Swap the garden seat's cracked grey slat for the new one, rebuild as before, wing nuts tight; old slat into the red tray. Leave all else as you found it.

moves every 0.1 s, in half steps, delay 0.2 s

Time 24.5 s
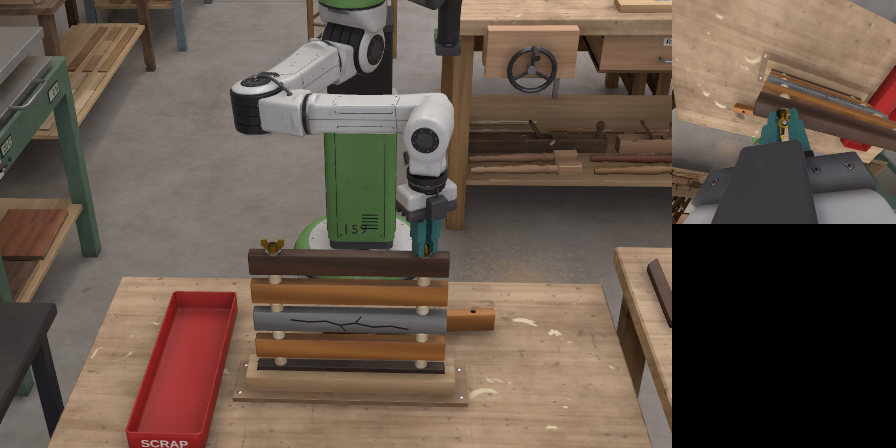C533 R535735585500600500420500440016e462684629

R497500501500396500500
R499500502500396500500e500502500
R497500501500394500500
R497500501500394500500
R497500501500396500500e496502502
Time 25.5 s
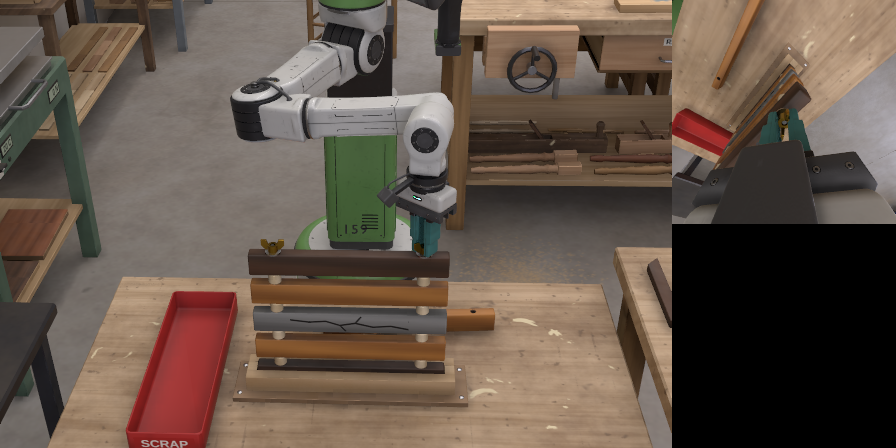C533 R535734585500600500587500450016e462686629

R499500502500396500500
R498500499500396500500e498500499
R500500500500394500500
R500500500500394500500
R500500500500394500500e500502500
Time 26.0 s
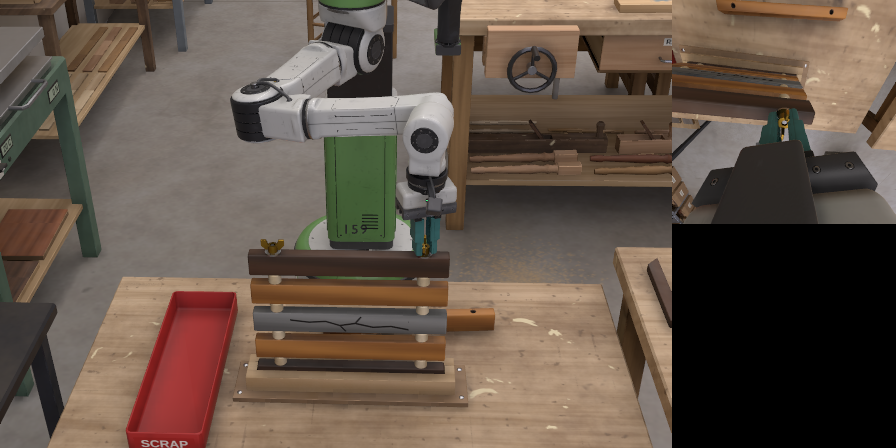C533 R535734585500600500585500553016e462687629

R500500500500402500531
R499500502500438500500
hold
R500500500
hold
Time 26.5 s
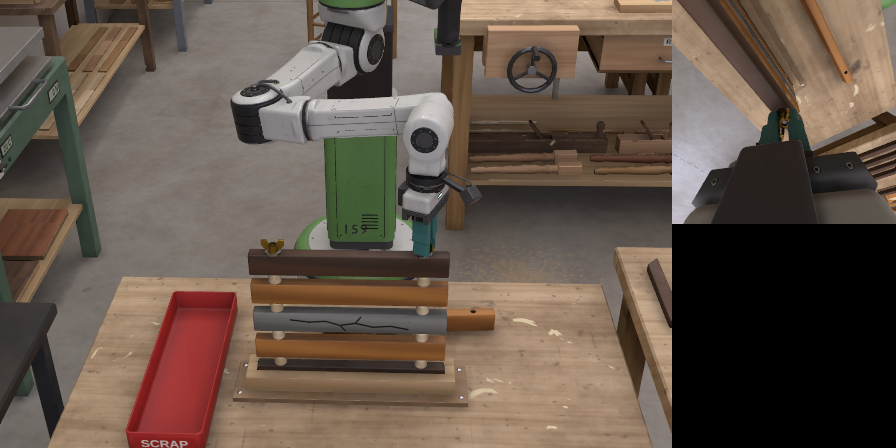C533 R535734585500600500543500590023e462688629

hold
hold
hold
R500498500500506500500
R500498500500544500500e497492501
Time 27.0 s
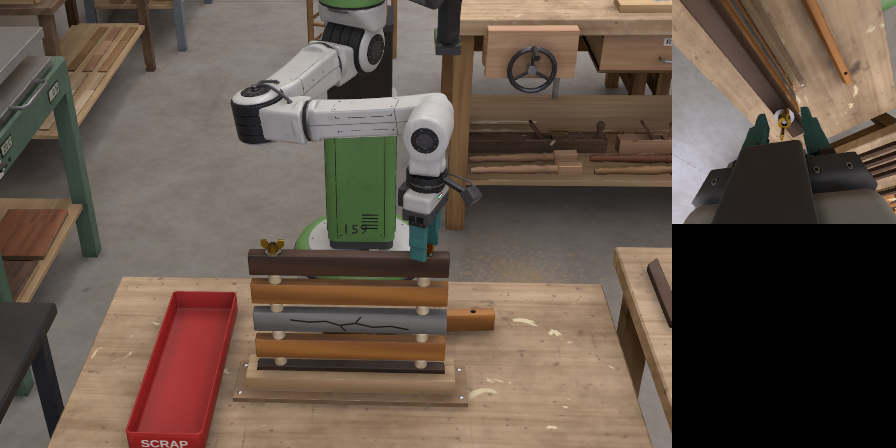C533 R535734585500600500543500590047e462688629

R500500500500582500500
R499500502500600500500
R500498500500604500500e498496499
R500498500500606500500
R500500500500606500500
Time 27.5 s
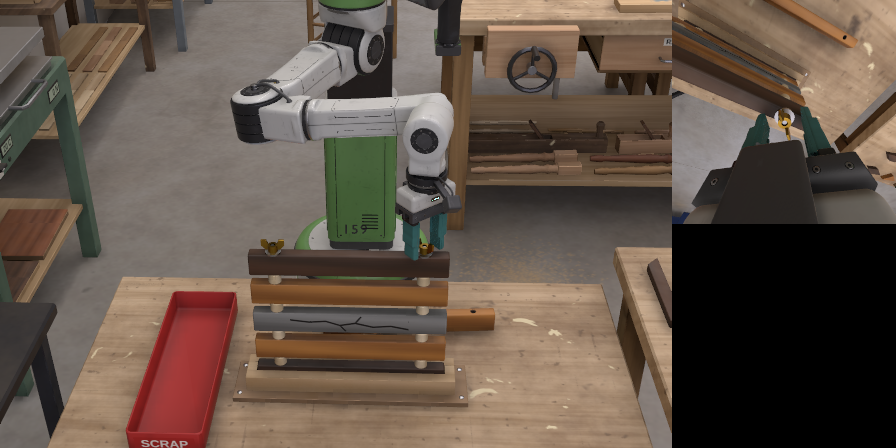C533 R535734585500600500595500531047e462687629

R502500501500604500500e497498501
R500498500500604500500
R499498502500606500500e500494500
R499500502500606500500
R500500500500604500500e500492500
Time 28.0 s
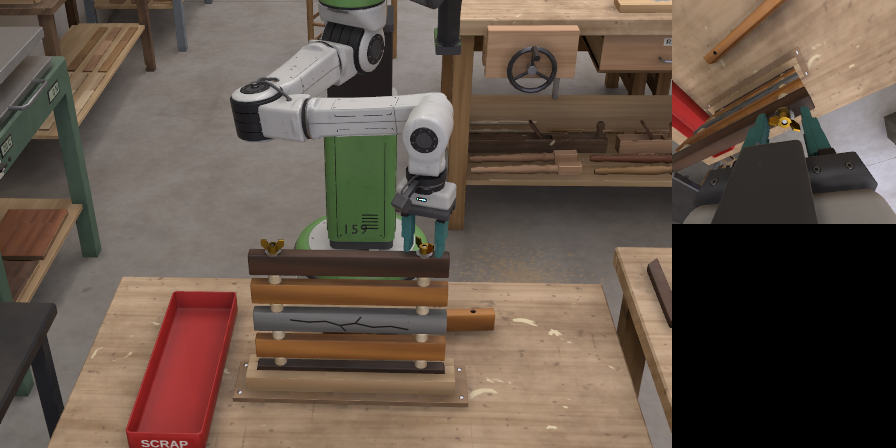C533 R535734585500600500584500446047e462686629

R500500500500604500500
R500498500500604500500
R502500501500604500500
R500500500500606500500
R500500500500606500500
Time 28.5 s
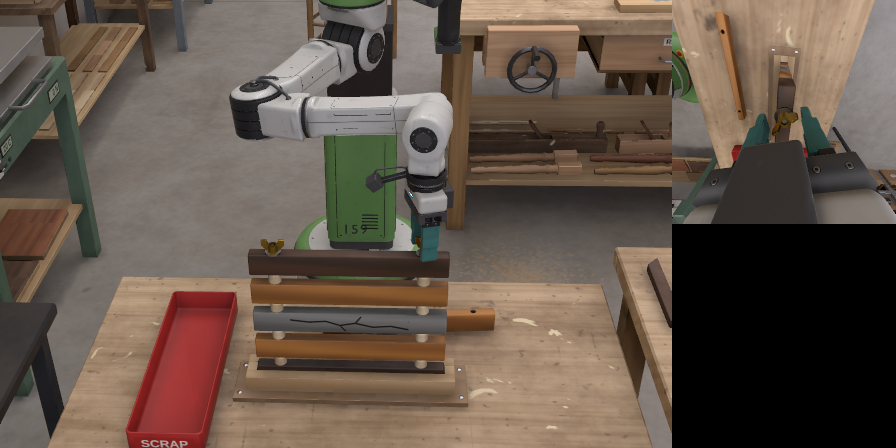C533 R535734585500600500502500400047e462686629

R500498500500606500500
R502498501500604500500
R499500502500604500500
R499500502500604500500
R500498500501606498500
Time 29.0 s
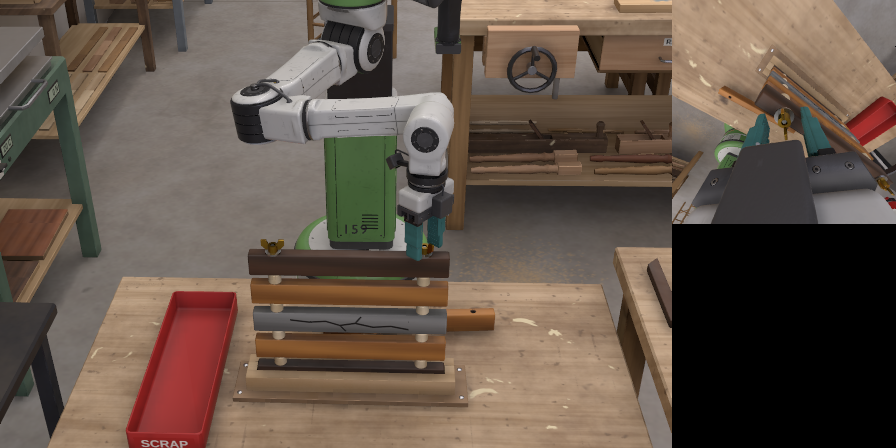C533 R535734585500600499413499451047e462688629

R500498500501606498500
R500500500500604500500
R500500500500604500500
R500500500500604500500
R499500502500606500500
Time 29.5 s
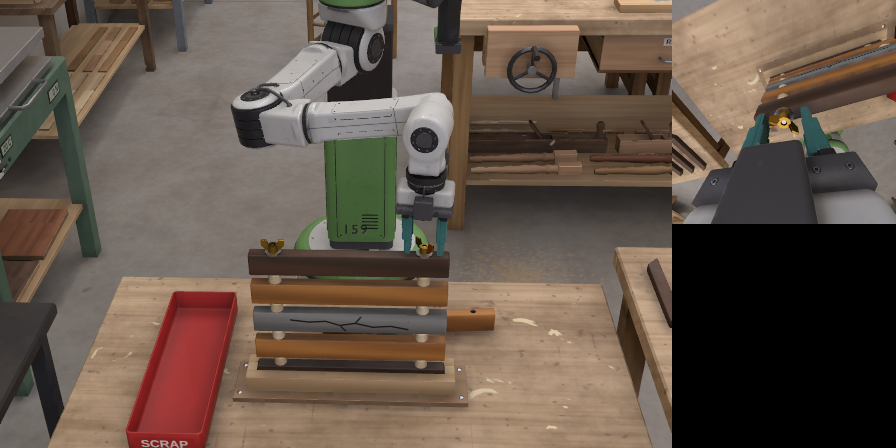C533 R535734585500600500411500546047e462690629

R500500500500606500500
R500498500500604500500
R500498500500604500500
R499500502500598500500
R499500502500562500500
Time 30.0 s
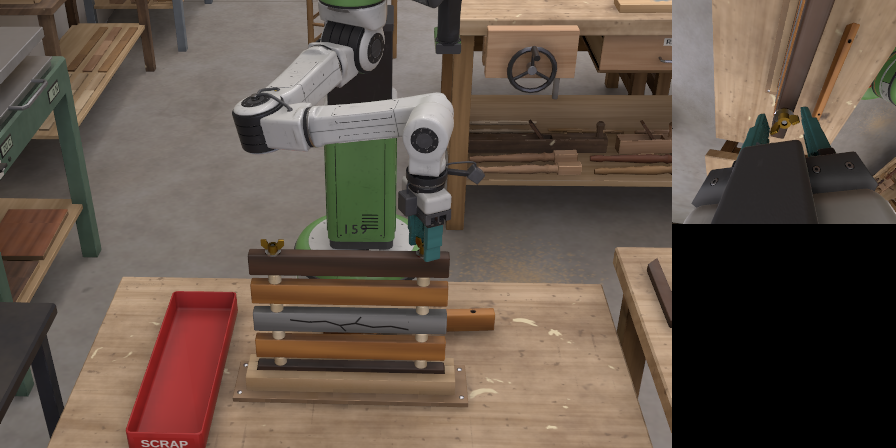C533 R535734585500600500488500599047e463692629

R500500500500522500500
hold
R502498501500500500460
R502498501500500500460
R500498500500500500460
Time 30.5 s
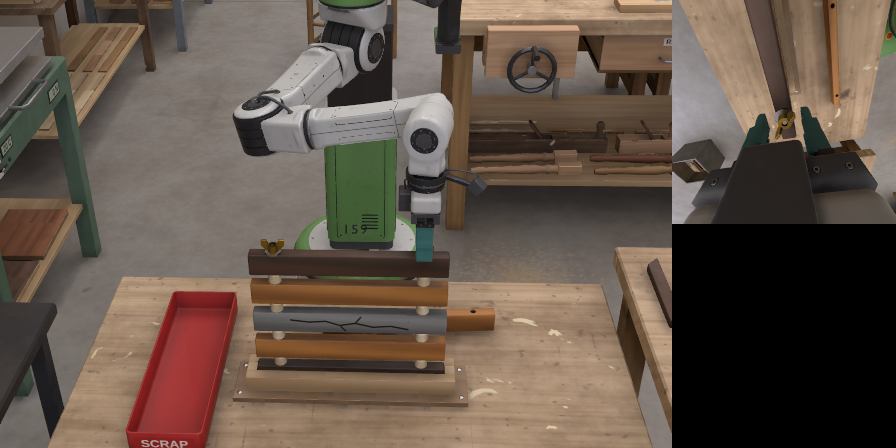C533 R535734585500600500507500600047e463693629

hold
R499500502500498500460
R500500500500498500465
R500500500500500500500
hold
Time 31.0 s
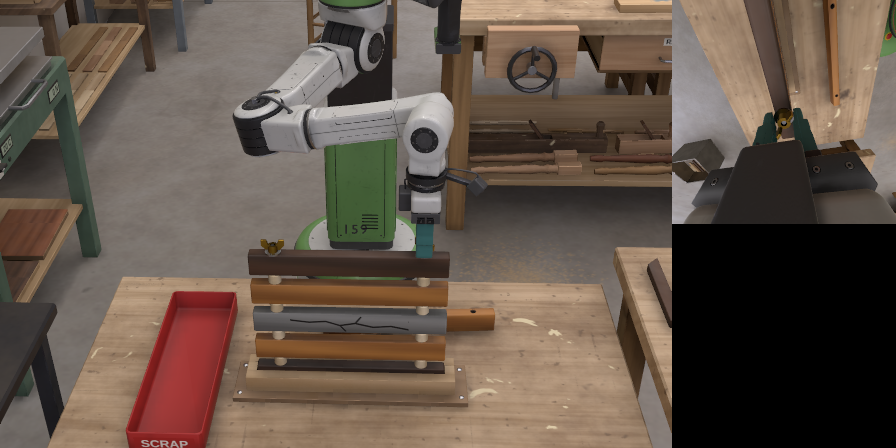C533 R535734585500600500506500600018e463693629

hold
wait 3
R500500500500456500500e492468502
R500500500500412500500
R499500502500396500500e497488501
R500498500500396500500
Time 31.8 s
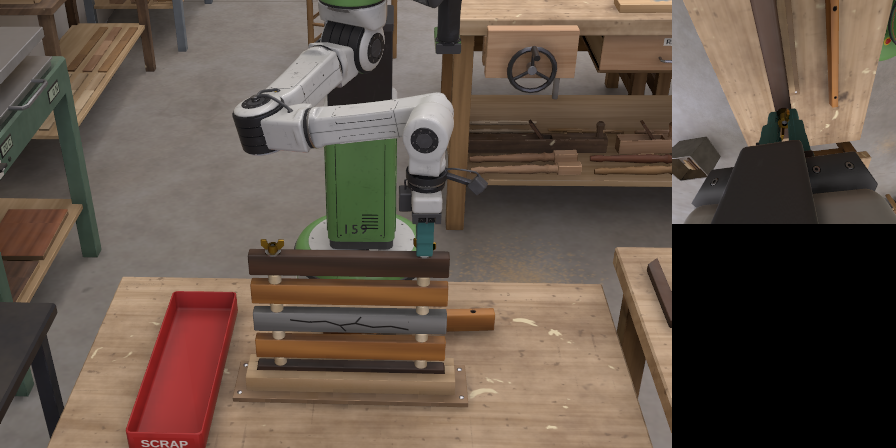C533 R535734585500600500484500599016e462689629

R500498500500396500500e500498500
R500498500500396500500
R499498502500394500500e500500500
R499498502500394500500
R499498502500396500500e500498500
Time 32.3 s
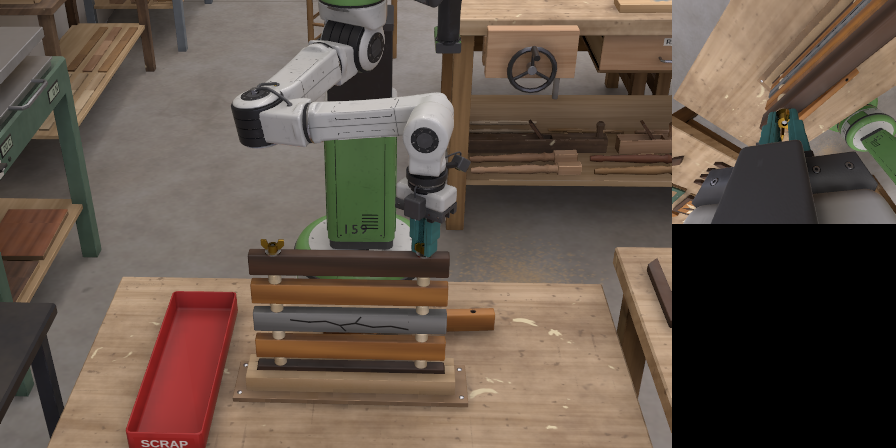C533 R535734585500600500406500533016e462689629

R500500500500396500500
R500500500500394500500e500498500
R499500502500394500500
R499498502500396500500
R497498501500396500500e497498501
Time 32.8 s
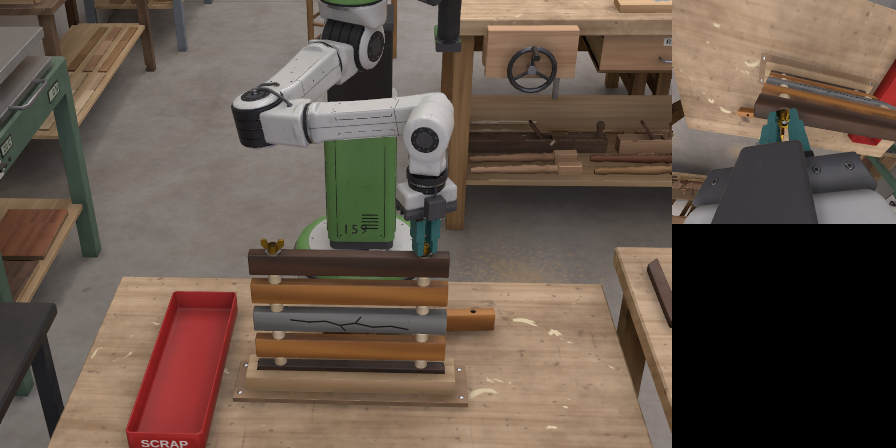C533 R535734585500600500420500440016e462689629

R498498499500394500500
R497498501500394500500
R497498501500396500500e500498500
R497498501500396500500
R497498501500394500500e500498500
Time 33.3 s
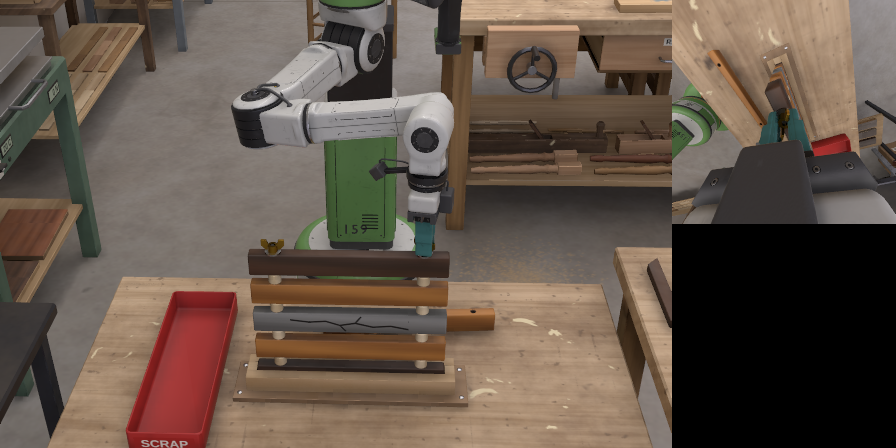C533 R535734585500600500496500400016e462689629

R497498501500394500500
R497498501500396500500e500498500
R498498499500396500500
R498498499500394500500e497494501
R497498501500394500500
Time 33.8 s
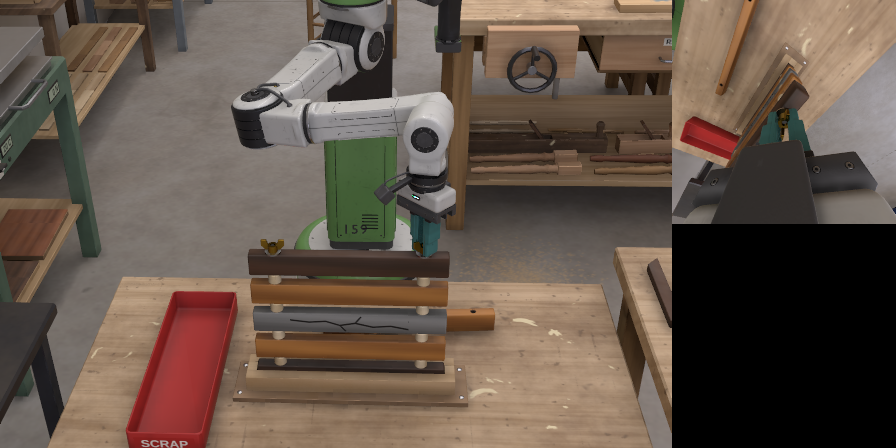C533 R535734585500600500586500449016e462689629

R497498501500396500500
R498498499500396500500e500498500
R500498500500396500500
R500498500500394500500
R500498500500394500500e500496500
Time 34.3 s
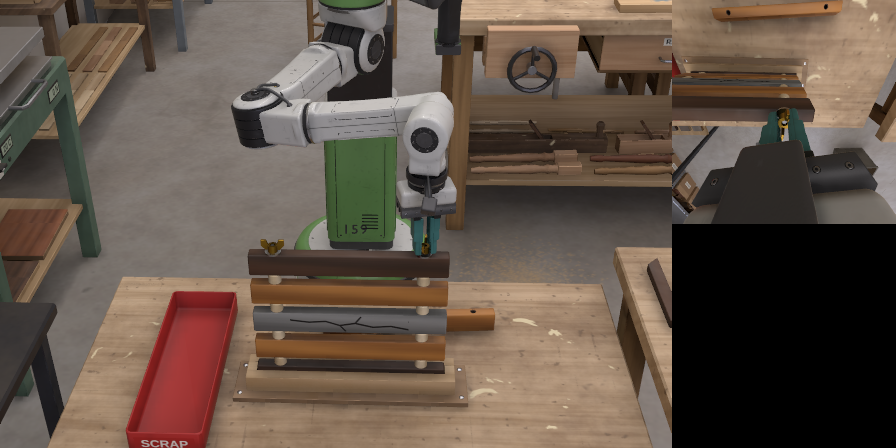C533 R535734585500600500594500535016e462689629

R500498500500402500531
R499498502500438500500
hold
hold
R500500500500500500500
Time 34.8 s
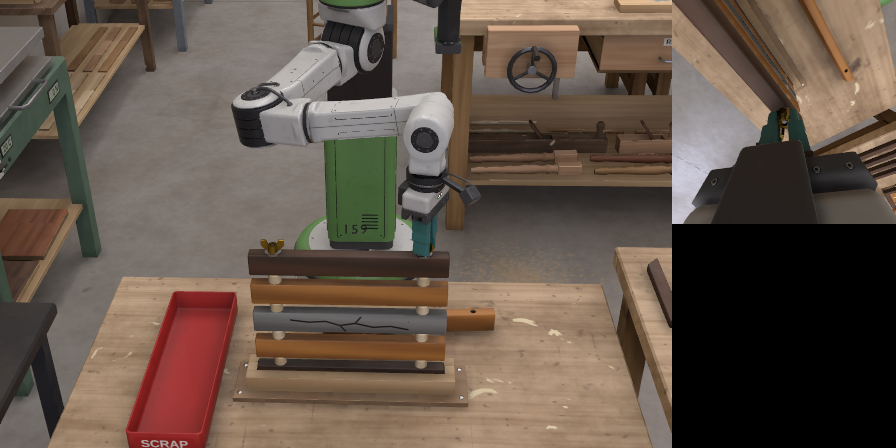C533 R535734585500600500543500590018e462689629

hold
hold
hold
R500498500500508500500
R500498500500544500500
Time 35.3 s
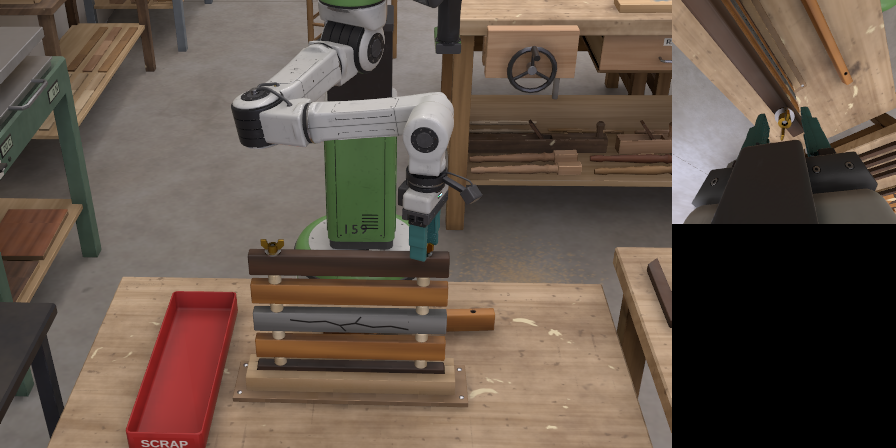C533 R535734585500600500543500590047e462689629

R500500500500582500500e500500500
R499500502500600500500
R499498502500604500500e497494501
R502500501500606500500
R500498500500606500500
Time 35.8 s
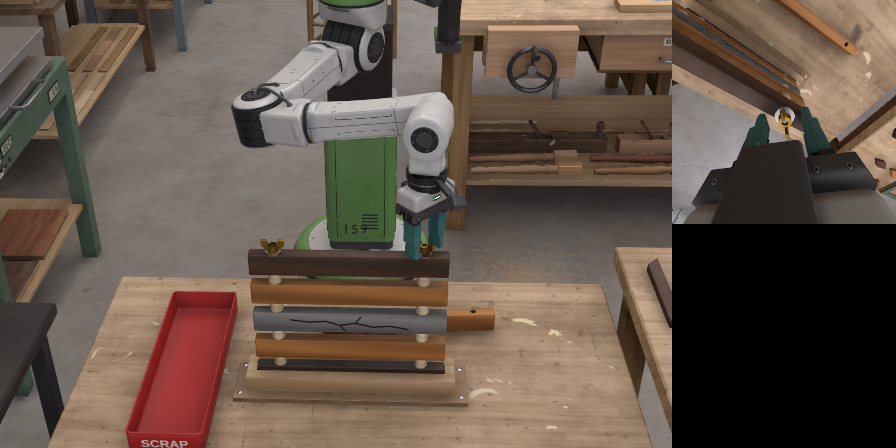C533 R535734585500600500587500549047e462689629

R500498500500604500500
R500500500500604500500e500496500
R500500500500606500500
R500498500500606500500
R500500500500604500500e500498500
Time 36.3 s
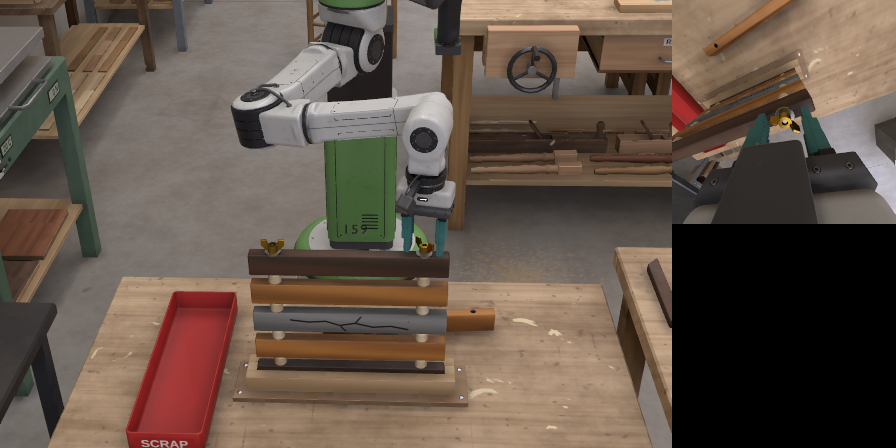C533 R535734585500600500589500455047e462689629

R502500501500604500500
R499500502500604500500
R500500500500604500500e500500500
R500498500500606500500
R500498500500606500500e504494498
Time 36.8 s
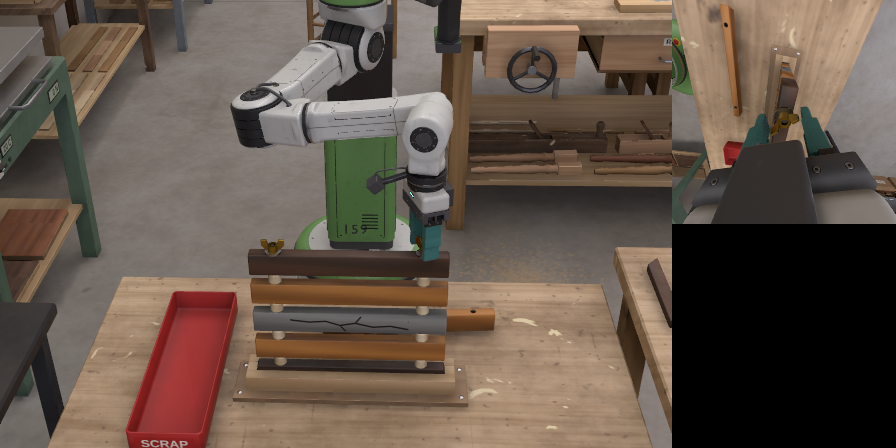C533 R535734585500600500512500401047e462689629

R500500500500604500500
R499498502500604500500e500500500
R501500503500606500500
R500500500500606500500e500498500
R500500500501604498500
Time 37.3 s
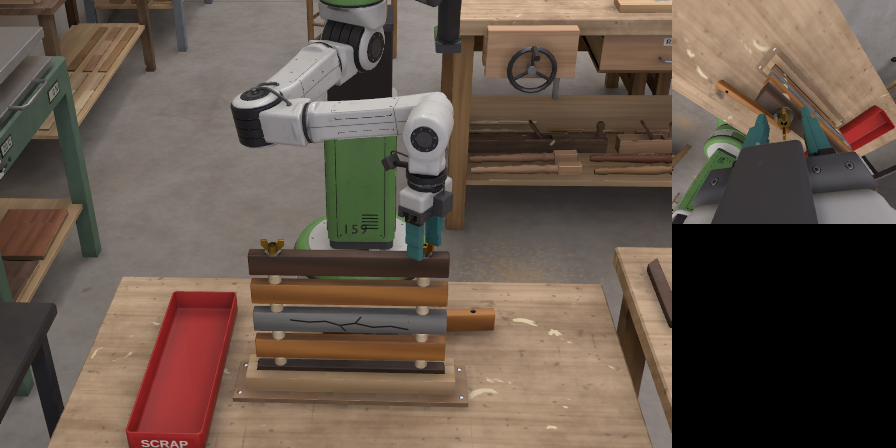C533 R535734585500600499418499443047e462689629

R500498500500604500500e500498500
R500500500500606500500
R500498500500606500500e500498500
R499500502500604500500
R499500502500604500500e497492501
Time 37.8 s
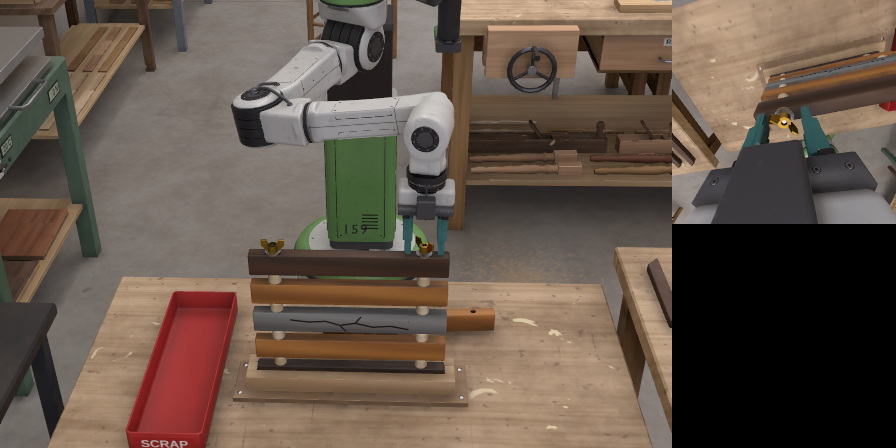C533 R535734585500600500404500528047e462689629

R500500500500604500500
R500498500500606500500
R502498501500606500500
R500500500500598500500e500500500
R500498500500560500500
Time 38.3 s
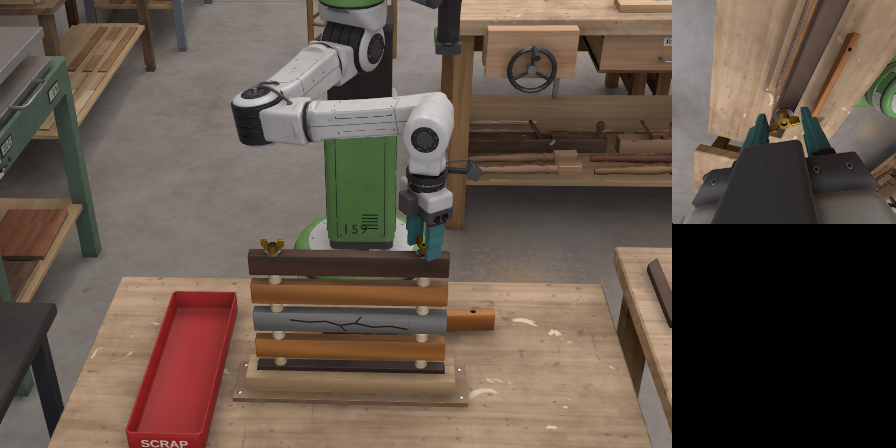C533 R535734585500600500480500598047e463689629

R500498500500522500500
hold
R500500500498500499460
R499500502498498499460
R499500502500498500460
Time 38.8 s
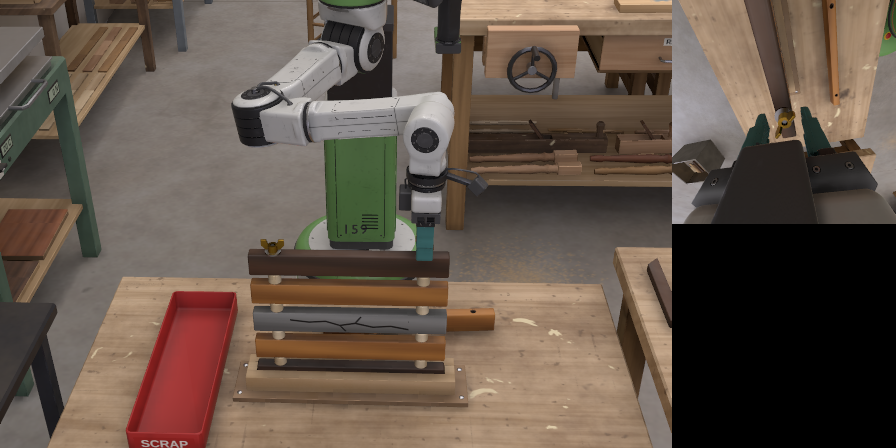C533 R535734585500600500507500600047e462689629

hold
hold
R500498500
hold
hold
R500500500500500500460
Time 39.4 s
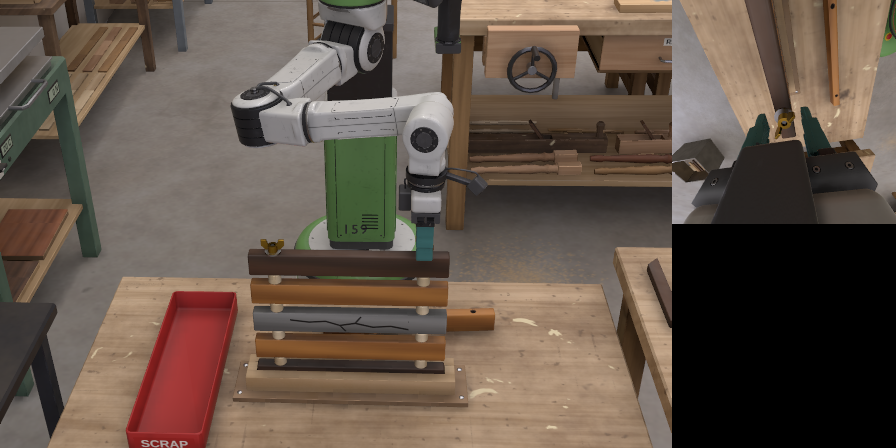C533 R535734585500600500506500600041e462689629

hold
hold
hold
hold
hold
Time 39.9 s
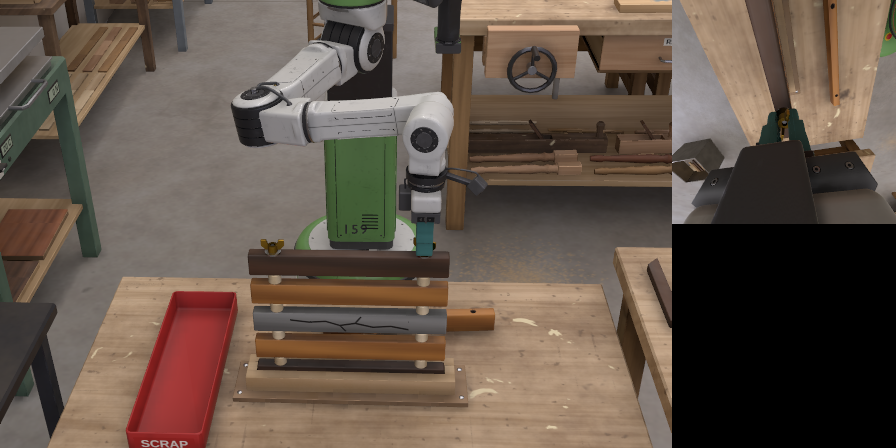C533 R535734585500600500506500600016e462689629

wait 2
R500498500500458500500
R500498500500414500500e500498500
R500498500500396500500
R500498500500394500500e500498500
R499498502500394500500
R499498502500396500500e500498500
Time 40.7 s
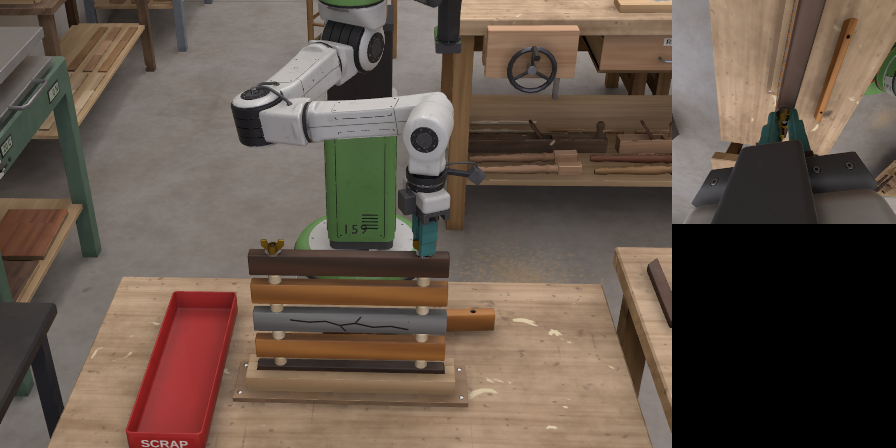C533 R535734585500600500440500580016e462689629

R500498500500396500500
R500498500500396500500e500498500
R499498502500394500500
R499498502500394500500
R500498500500394500500e500498500
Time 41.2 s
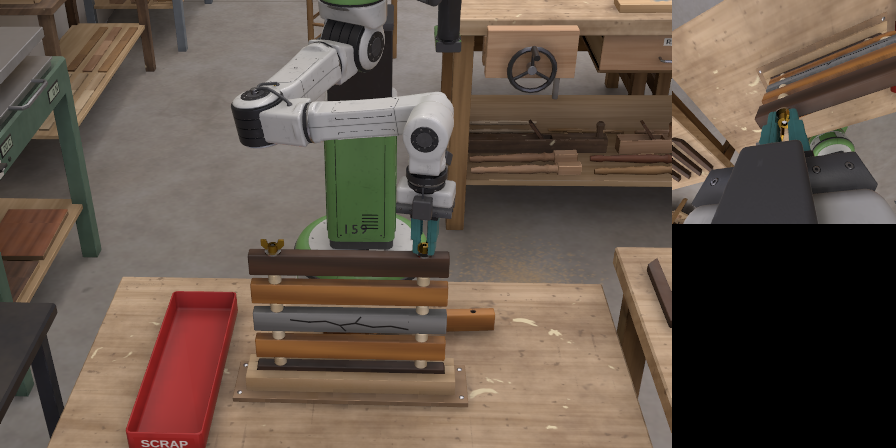C533 R535734585500600500400500504016e462689629

R500498500500396500500
R499498502500396500500
R499498502500394500500e497496501
R497498501500394500500
R497498501500396500500
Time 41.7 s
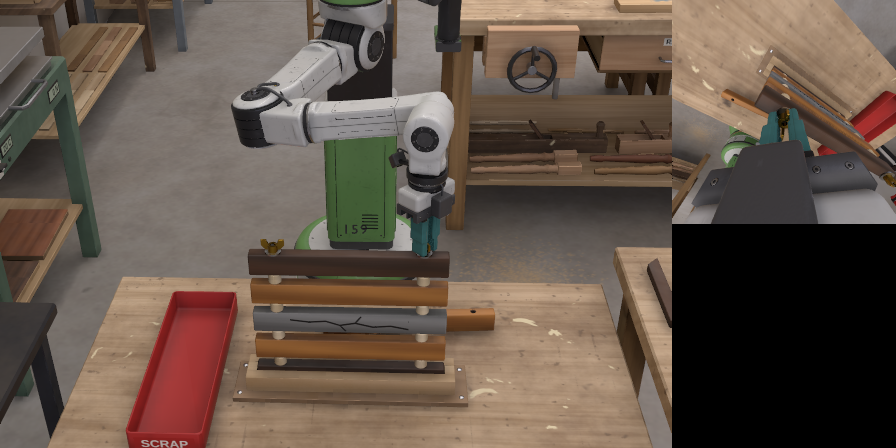C533 R535734585500600500441500419016e462689629

R498498499500396500500e500496500
R498498499500394500500
R497498501500394500500
R497498501500396500500e500500500
R497498501500396500500
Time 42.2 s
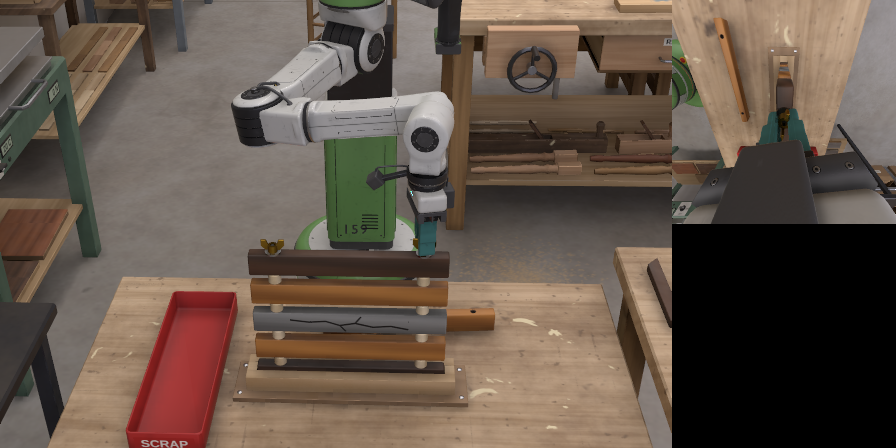C533 R535734585500600500544500410016e462689629

R497498501500396500500e500500500
R497498501500394500500
R500498500500394500500e500498500
R500498500500396500500
R500498500500396500500e500496500
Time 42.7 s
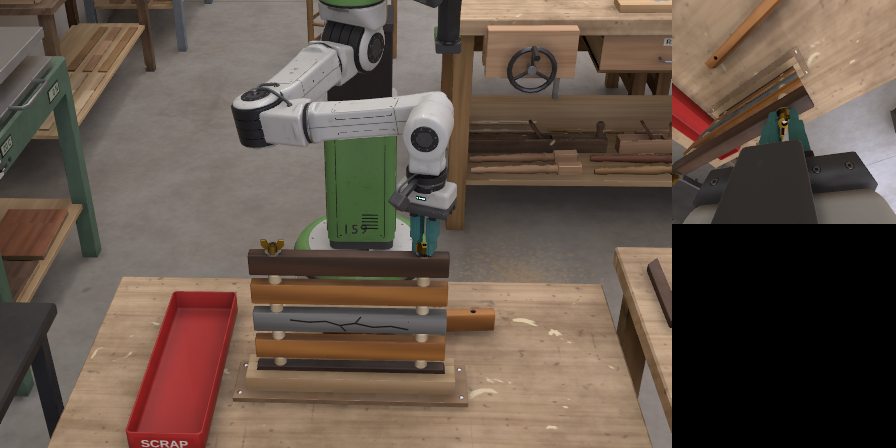C533 R535734585500600500597500477016e463689629

R499498502500394500500
R499498502500394500500
R500498500500394500500e500500500
R500498500500402500531
R500498500500440500500
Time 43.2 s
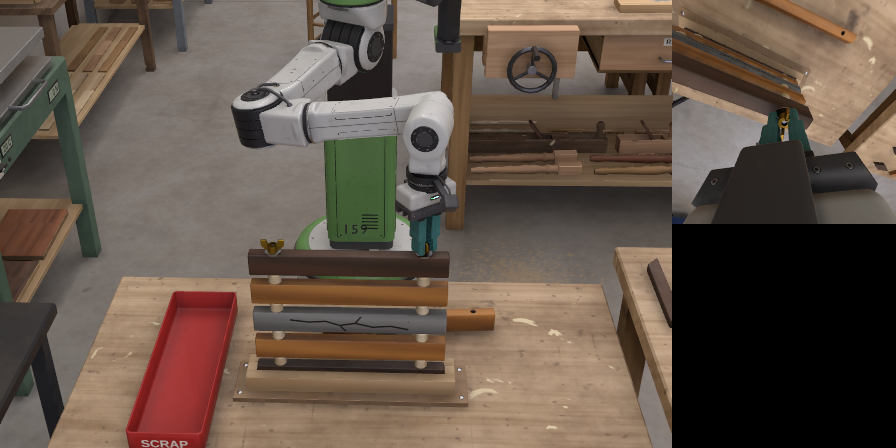C533 R535734585500600500573500568016e462689629

R500498500500478500500
hold
hold
hold
hold
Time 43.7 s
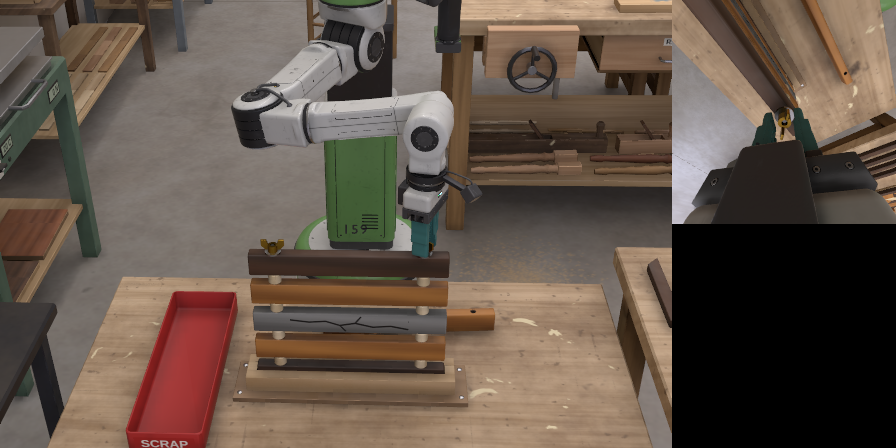C533 R535734585500600500543500590042e463690629

hold
R500500500500508500500
R500500500500544500500e497488501
R500500500500582500500e493462501
R499498502500600500500
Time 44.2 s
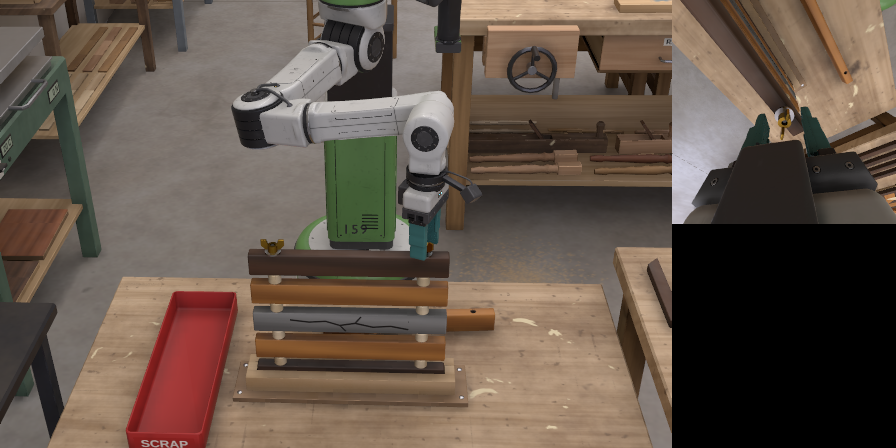C533 R535734585500600500549500587047e462689629

R499498502500604500500
R500502500500606500500
R500498500500606500500
R502498501500604500500
R502500501500604500500
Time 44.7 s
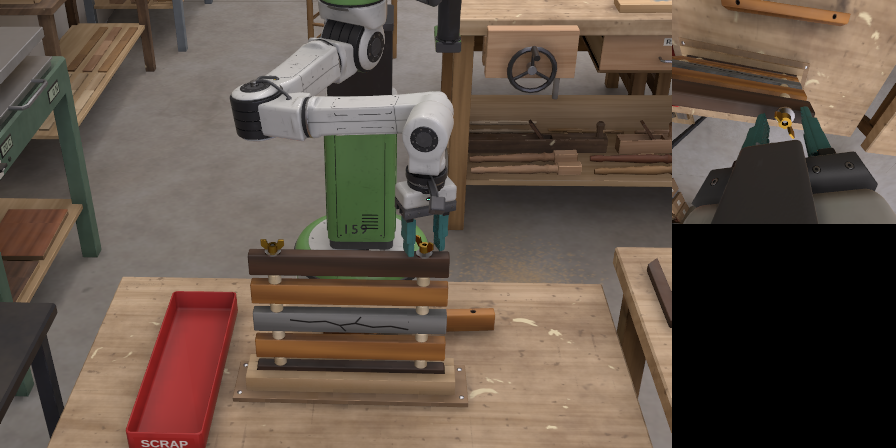C533 R535734585500600500599500512047e462686629

R500500500500604500500
R500498500500606500500
R500498500500606500500
R500500500500604500500
R499500502500604500500
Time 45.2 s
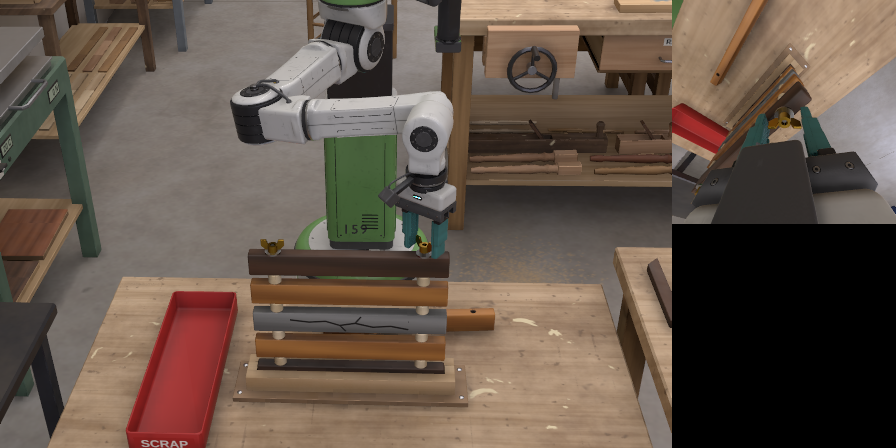C533 R535734585500600500565500424047e462688629

R499500502500604500500
R500500500500606500500
R500500500500606500500
R500498500500604500500
R500498500500604500500
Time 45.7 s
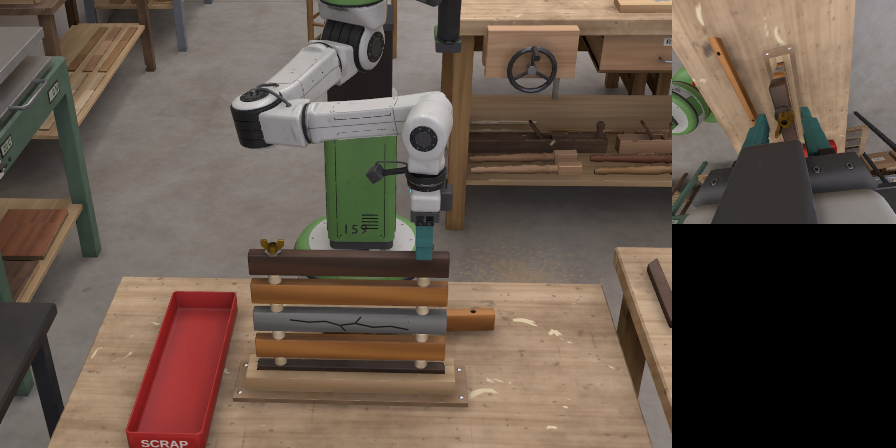C533 R535734585500600500472500404047e462690629

R500500500500604500500
R500500500500604500500
R499500502500606500500
R499498502501606498500
R502498501501604498500
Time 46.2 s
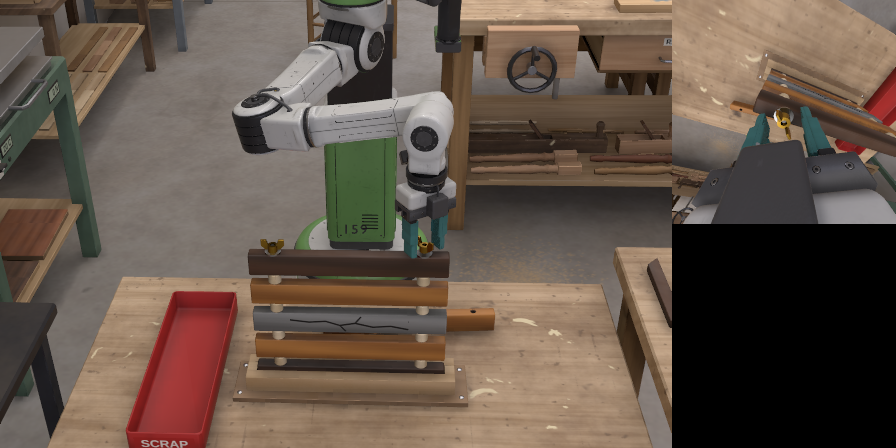C533 R535734585500600499405500469047e463693629

R500500500500604500500
R500500500500606500500
R500500500500606500500
R502498501500604500500
R500498500500604500500
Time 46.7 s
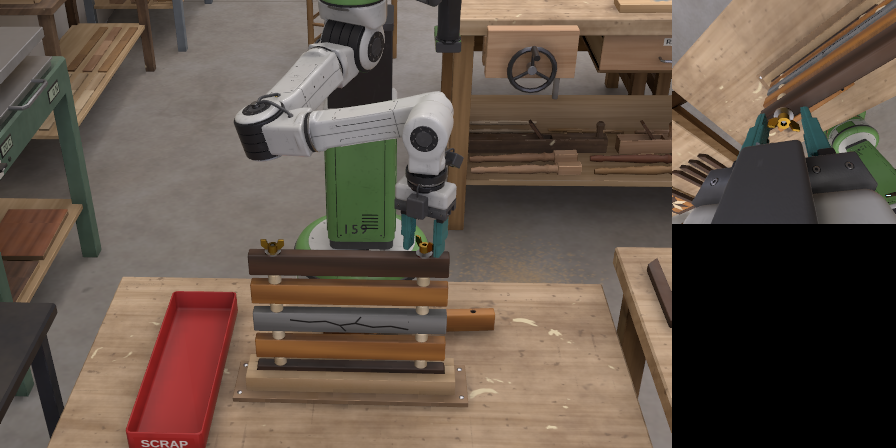C533 R535734585500600500422500563047e464697629

R500500500500604500500
R500500500500598500500e478398502
R499500502500562500500e475292511
R495496501
hold
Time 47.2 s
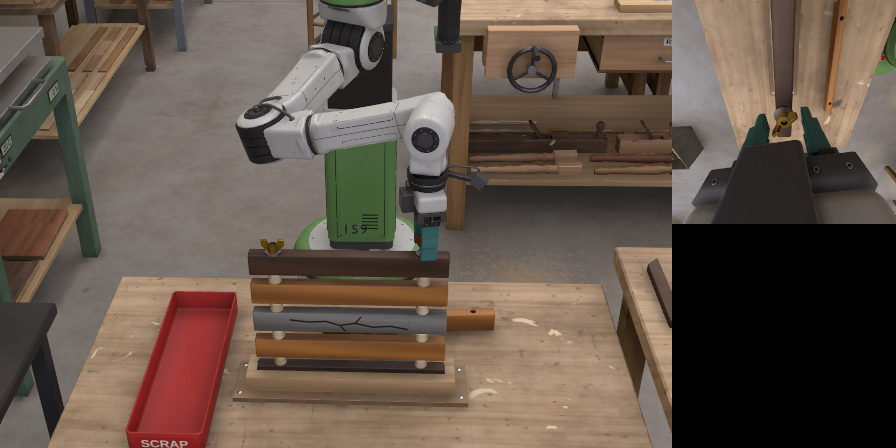C533 R535734585500600500500500600047e462679629

R500500500501502498460
R500498500500500500460
R500498500500500500460
R500500500500500500460
R499500502500500500464
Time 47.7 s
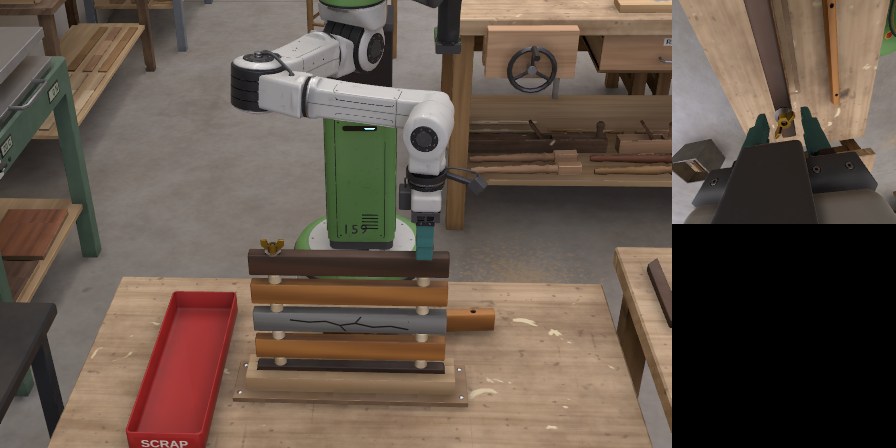C533 R535734585500600500507500600036e462673630

hold
hold
R500498500
hold
hold
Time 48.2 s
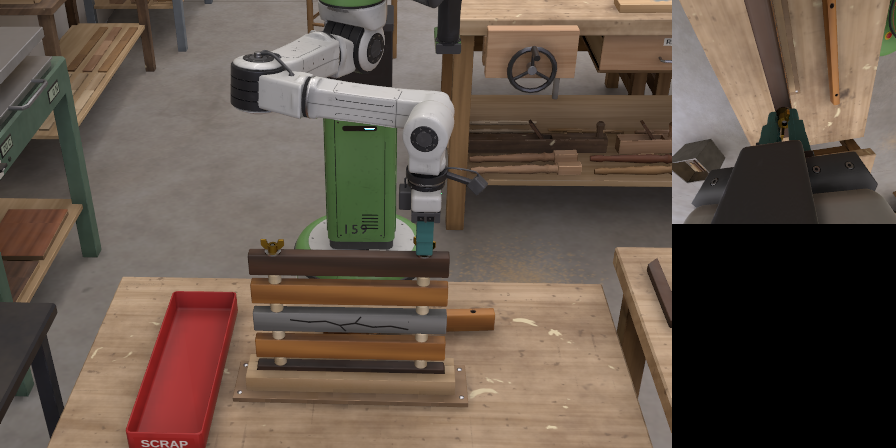C533 R535734585500600500507500600016e462673630

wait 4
R500496500
hold
hold
R499496502500454500500
R499496502500408500500e497506501
R500496500500392500500
R500496500500392500500
R500496500500392500500e497508501
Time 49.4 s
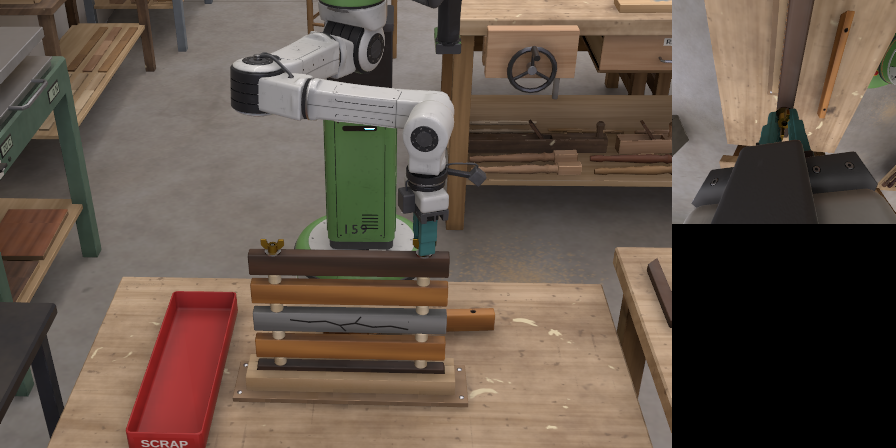C533 R535734585500600500446500584016e462675630

R499496502500392500500
R499496502500392500500
R500496500500392500500e497508501
R500496500500392500500
R500496500500390500500e500502500
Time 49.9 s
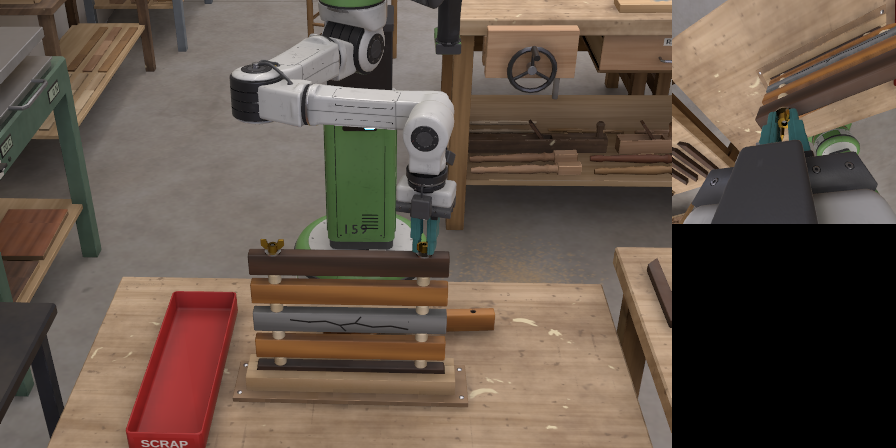C533 R535734585500600500400500499016e462678630

R499496502500390500500
R499496502500392500500
R500496500500392500500e497506501
R500496500500392500500
R499496502500392500500
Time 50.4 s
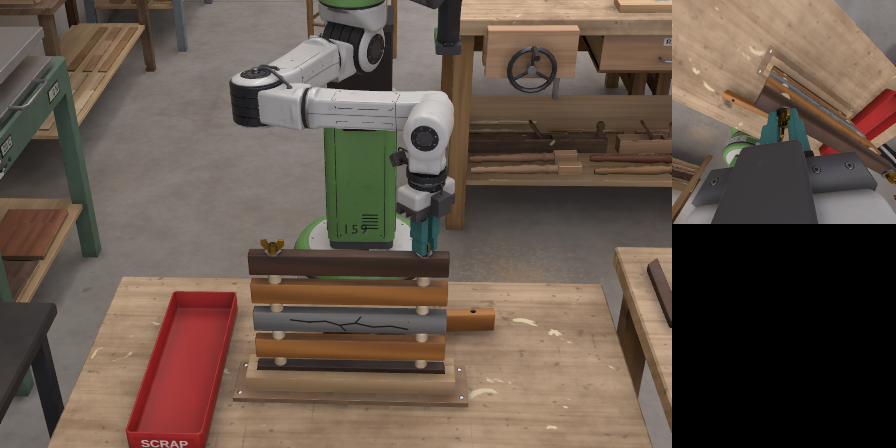C533 R535734585500600500448500414016e462680630

R499496502500390500500e500504500
R499498502500390500500
R500500500500400500500
R500500500500438500500e500502500
R500500500500476500500
